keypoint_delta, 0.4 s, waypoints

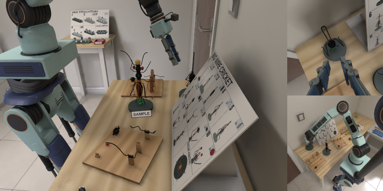R 129 311 878, 39 90 -18, -40 0 -91, 29. Base. Camera 489, -2 49 87, 100 5 0

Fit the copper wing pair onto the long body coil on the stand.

R487500489494502523512502517
